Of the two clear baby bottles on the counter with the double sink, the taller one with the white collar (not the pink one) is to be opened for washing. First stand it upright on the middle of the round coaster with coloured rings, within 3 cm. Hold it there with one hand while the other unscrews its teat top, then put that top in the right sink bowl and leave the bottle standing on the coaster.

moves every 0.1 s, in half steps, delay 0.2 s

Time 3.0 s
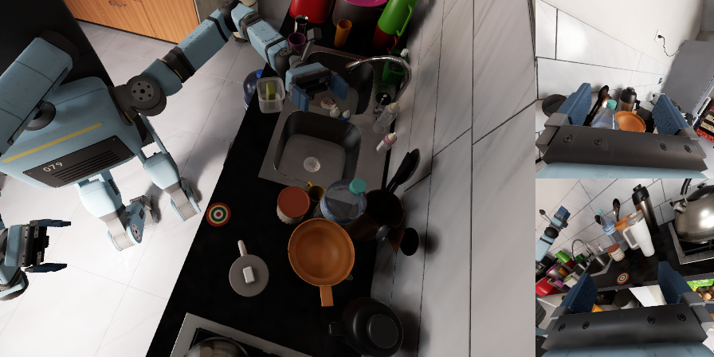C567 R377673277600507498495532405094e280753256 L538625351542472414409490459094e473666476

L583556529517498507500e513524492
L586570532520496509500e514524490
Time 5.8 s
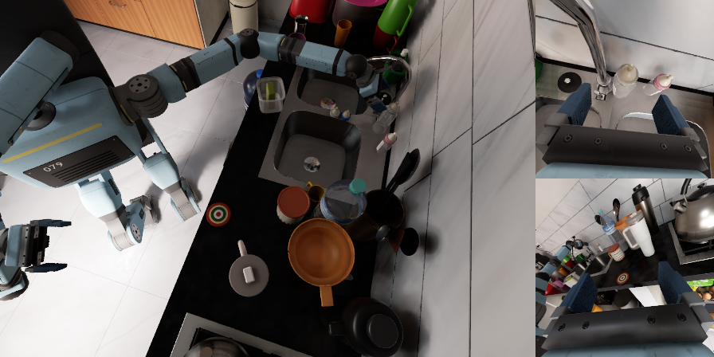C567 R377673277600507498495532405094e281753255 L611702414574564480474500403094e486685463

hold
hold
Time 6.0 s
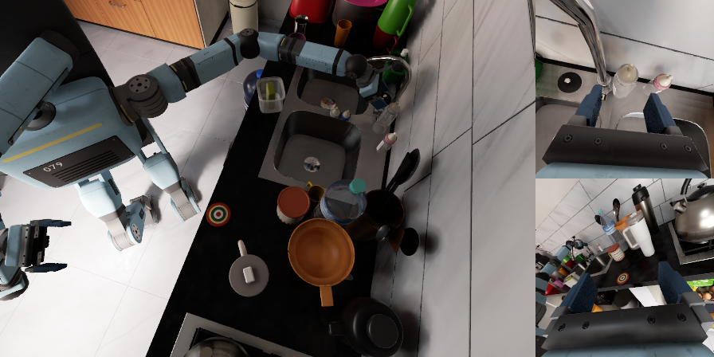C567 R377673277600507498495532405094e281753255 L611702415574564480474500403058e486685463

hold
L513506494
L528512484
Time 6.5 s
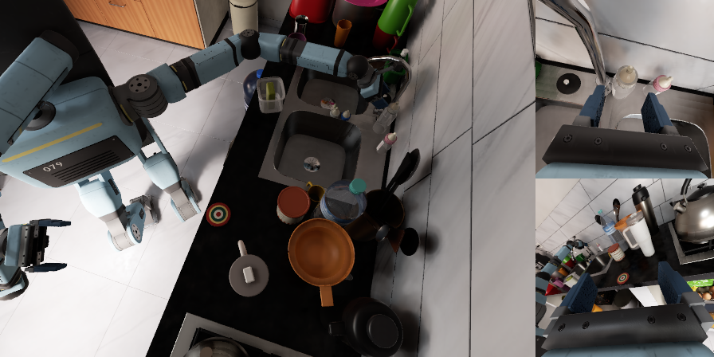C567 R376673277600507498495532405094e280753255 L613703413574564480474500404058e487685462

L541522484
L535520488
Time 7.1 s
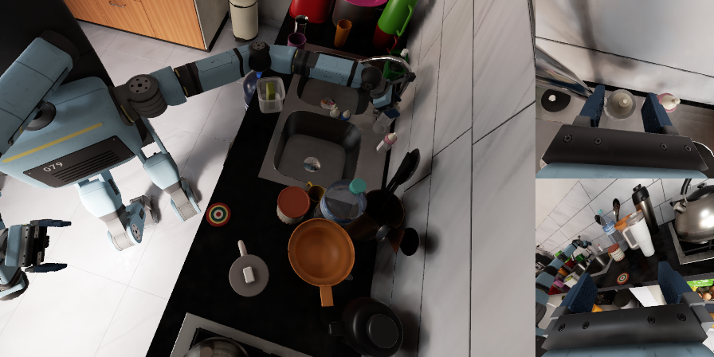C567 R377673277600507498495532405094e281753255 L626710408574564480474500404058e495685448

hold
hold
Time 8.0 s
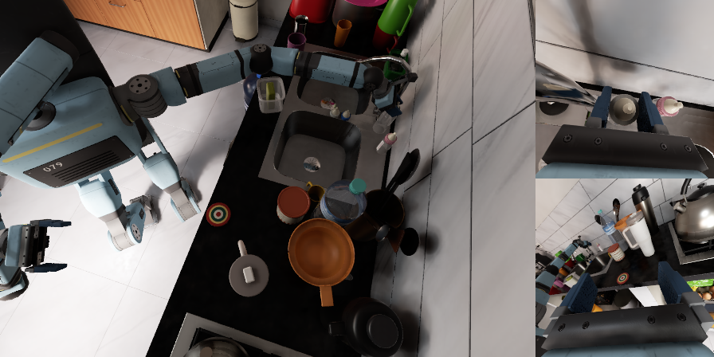C567 R377673277600507498495532405094e281753255 L627710409574564479474499404039e497685445

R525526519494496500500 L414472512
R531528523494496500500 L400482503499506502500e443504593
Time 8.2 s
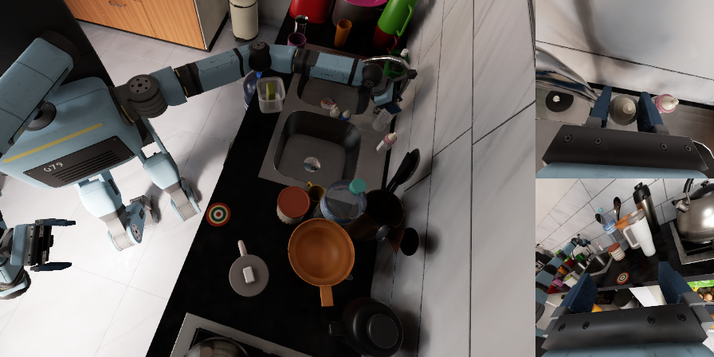C567 R379675278600507498496531405094e282755257 L624706410574564480474500404040e495685449

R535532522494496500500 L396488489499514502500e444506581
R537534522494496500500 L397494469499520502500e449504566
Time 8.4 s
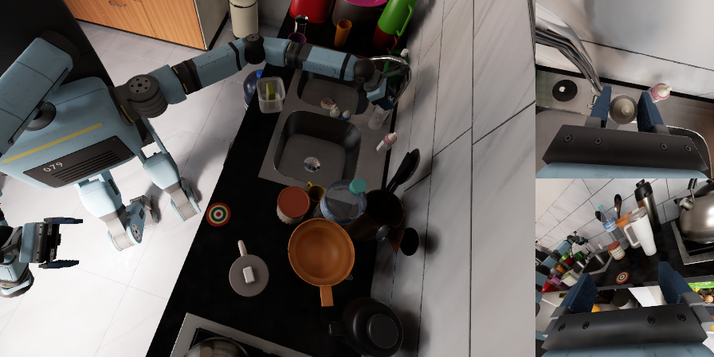C567 R382678280600507500498529404094e282756258 L615702411574564480474501403040e489685459

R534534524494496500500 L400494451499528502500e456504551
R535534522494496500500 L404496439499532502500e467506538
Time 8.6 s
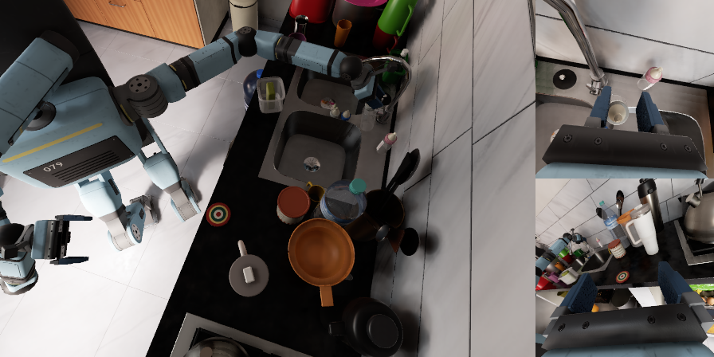C567 R386681282600507501499526404094e284758260 L603701410573564477469501405040e482685468

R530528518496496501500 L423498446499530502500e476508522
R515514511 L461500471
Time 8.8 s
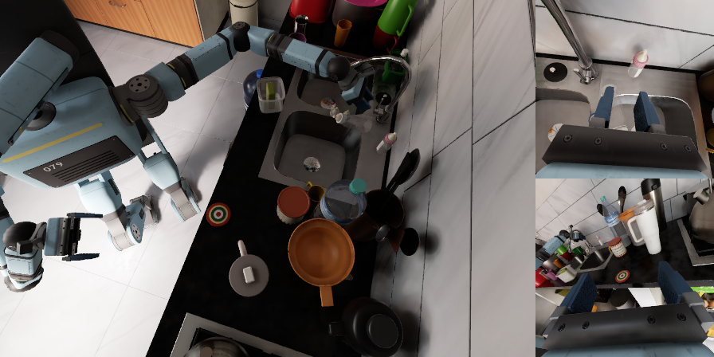C567 R390685285600507502501524403094e286761263 L592700405571564470460501408033e477686474

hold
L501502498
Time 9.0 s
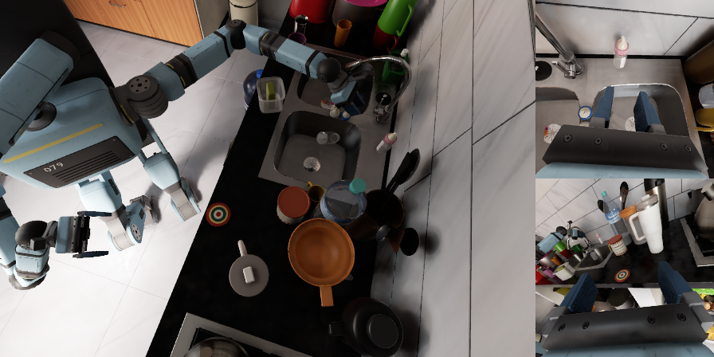C567 R393688287600507504502522402094e287762264 L583699399567564462450501413033e474687477

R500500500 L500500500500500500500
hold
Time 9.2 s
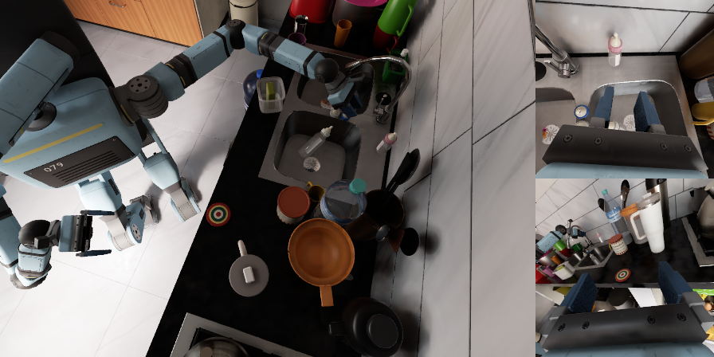C567 R394689288600507504502522402094e288763264 L582699398566564461449500414033e474687477

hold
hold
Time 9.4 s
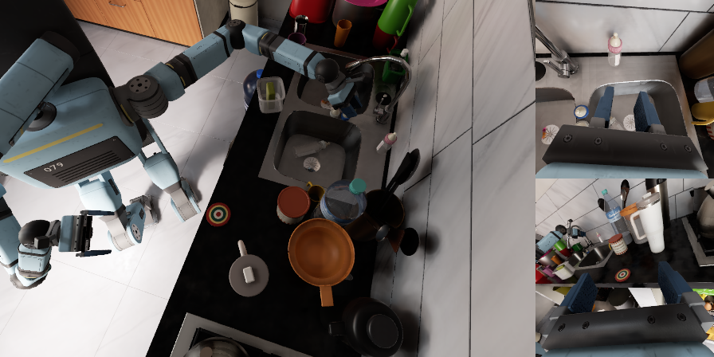C567 R394689288600507504502522402094e288763264 L582699398566564461449500414033e474687477

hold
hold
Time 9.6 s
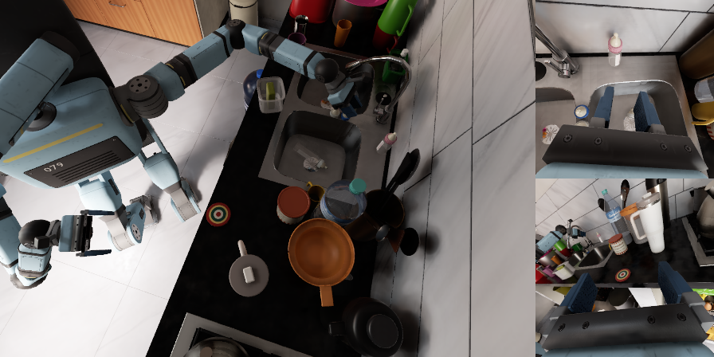C567 R394689288600507504502522402094e288763264 L582699398566564461449500414033e474687477

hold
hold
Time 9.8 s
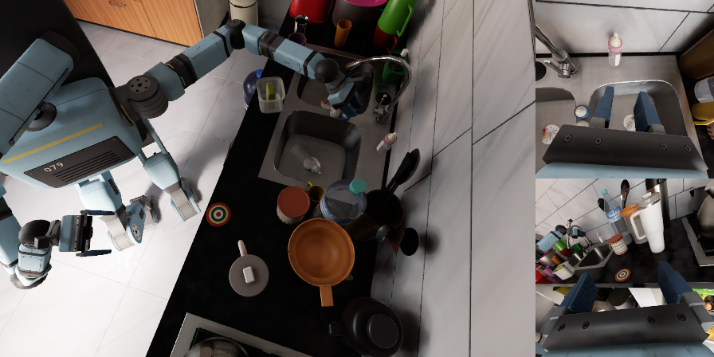C567 R394689288600507504502522402094e288763264 L582699398566564461449500414033e474687477

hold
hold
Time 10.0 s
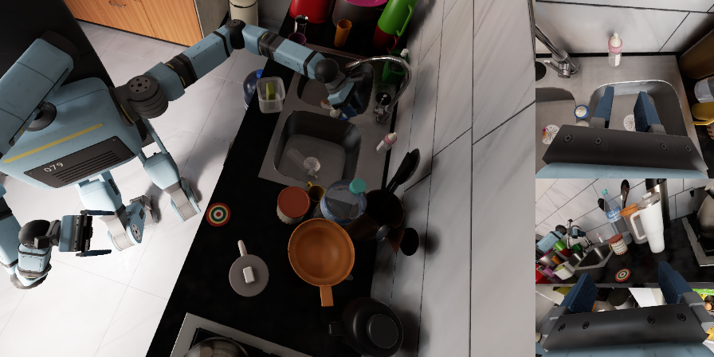C567 R394689288600507504502522402094e288763264 L582699398566564461449500414033e474687477

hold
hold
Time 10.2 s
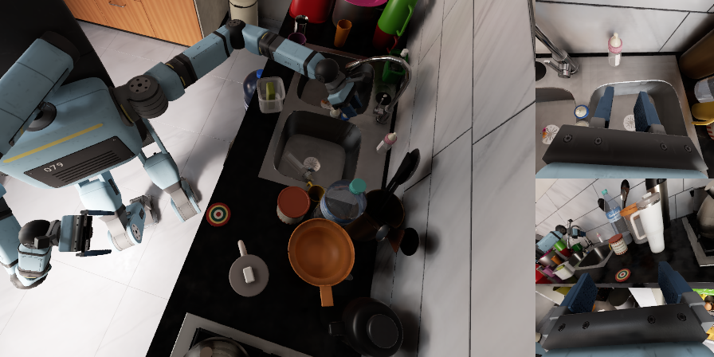C567 R394689288600507504502522402094e288763264 L582699398566564461449500414033e474687477

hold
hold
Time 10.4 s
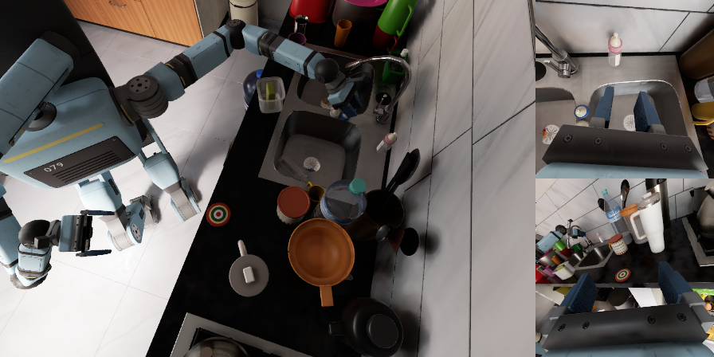C567 R394689288600507504502522402094e288762264 L582699398566564461449500414033e474687477

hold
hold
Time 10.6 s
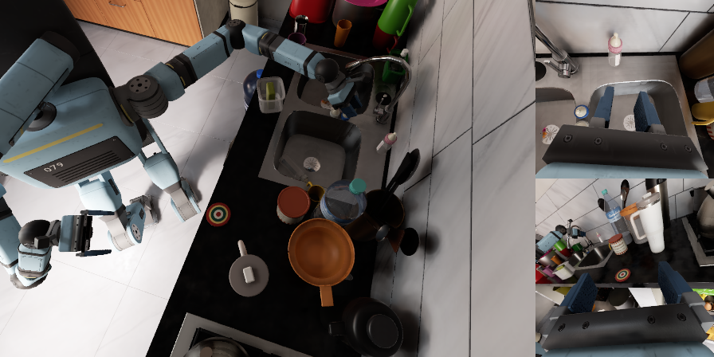C567 R394689288600507504502522402094e288762264 L582699398566564461449500414033e474687477

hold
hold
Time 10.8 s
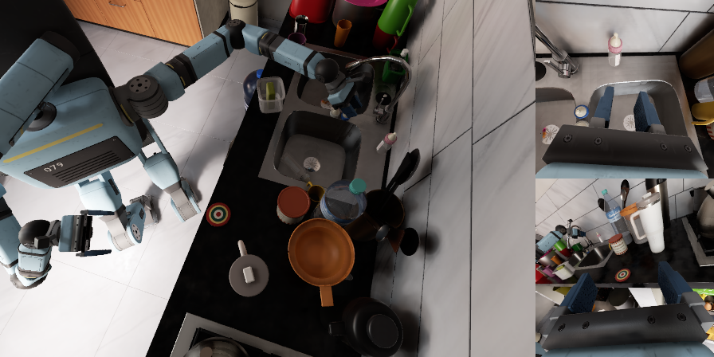C567 R394689288600507504502522402094e288762264 L582699398566564461449500414033e474687477

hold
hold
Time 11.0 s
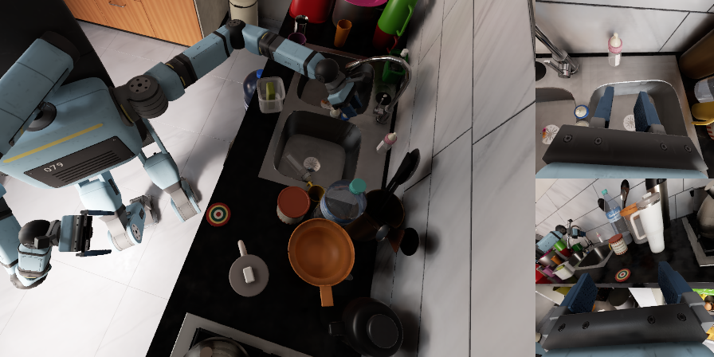C567 R394689288600507504502522402094e288763264 L582699398566564461449500414033e474687477

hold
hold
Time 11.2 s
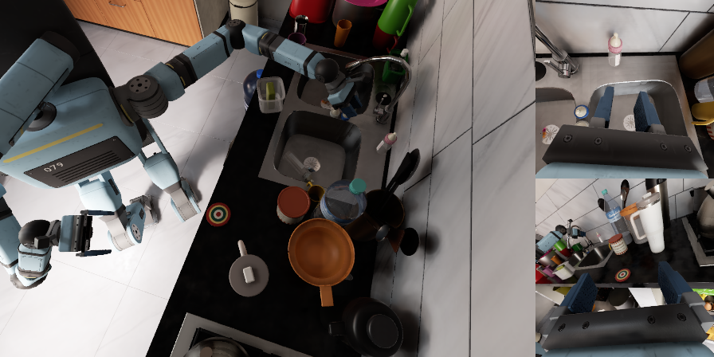C567 R394689288600507504502522402094e288763264 L582699398566564461449500414033e474687477

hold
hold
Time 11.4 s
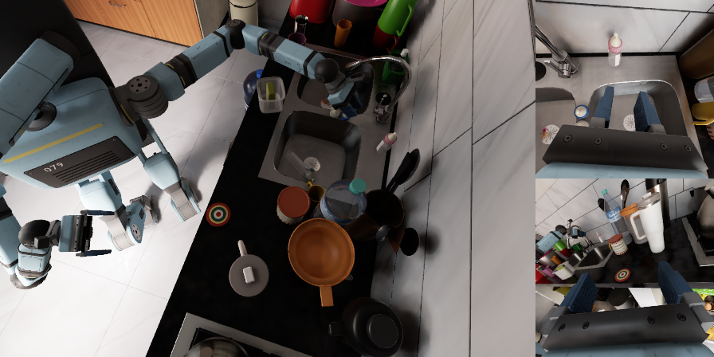C567 R394689288600507504502522402094e288763264 L582699398566564461449500414033e474687477

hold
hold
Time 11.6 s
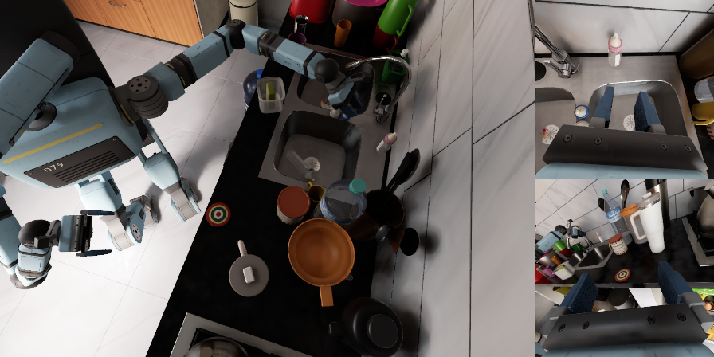C567 R394689288600507504502522402094e288763264 L582699398566564461449500414033e474687477

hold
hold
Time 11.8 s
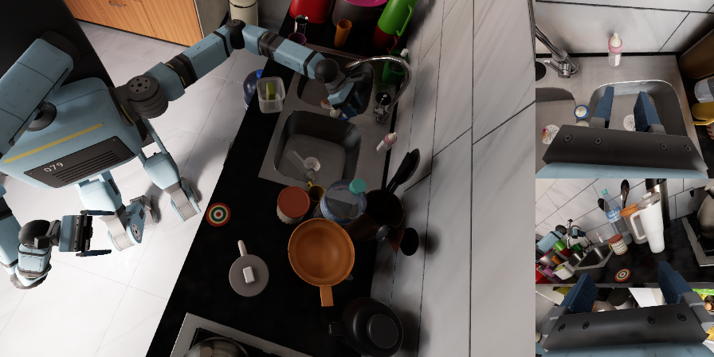C567 R394689288600507504502522402094e288763264 L582699398566564461449500414033e474687477

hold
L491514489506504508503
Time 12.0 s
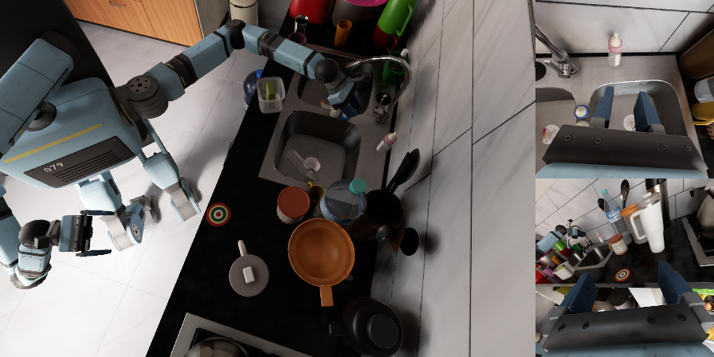C567 R394689288600507504502522402094e288763264 L582699398566564461449500414033e474687477

L482528477512508516507
L476538469515510524500
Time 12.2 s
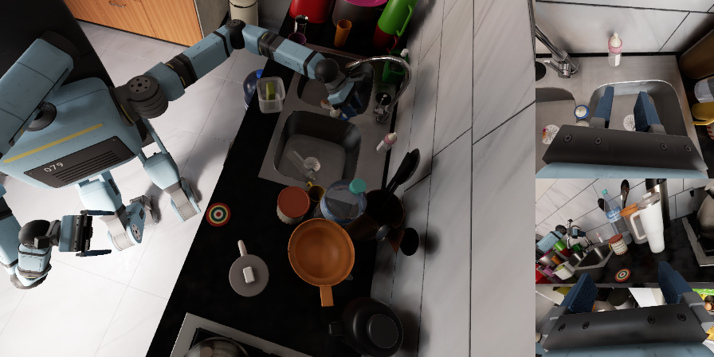C567 R394689288600507504502522402094e288763264 L582699398566564461449500414033e474687477

L474546464519512527509
L472548464520512530500
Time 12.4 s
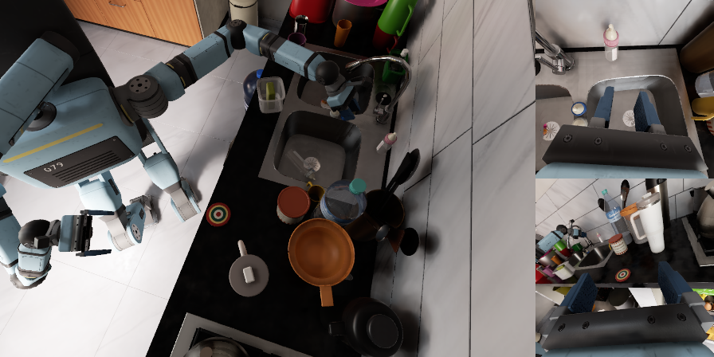C567 R394689288600507504502522402094e288763264 L580702396561570462446501416035e475686476

L470548463520512530504
L468546462518512529500
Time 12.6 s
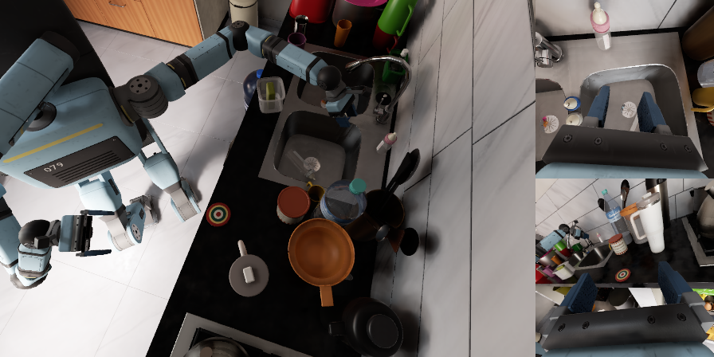C567 R394689288600507504502522402094e288763264 L577708392551578465442501418044e478685473

L470546463520512530505
L470546463520512530500
